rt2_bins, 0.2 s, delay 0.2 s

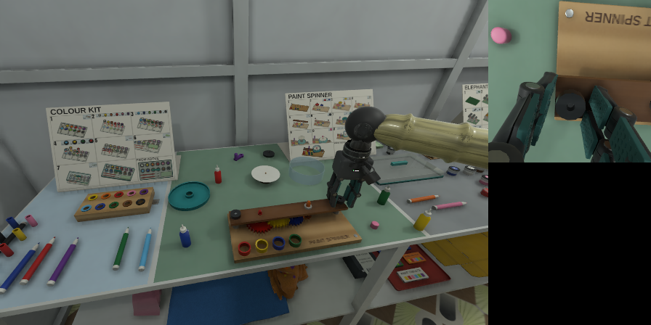R 539 -401 877, 0 1 -100, 26 97 1, 39. Base. Camera 138 -20 1306, 82 -18 -54, -21 -98 0

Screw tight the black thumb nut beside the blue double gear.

0 128 128 128 128 128 205 167 128 128 128
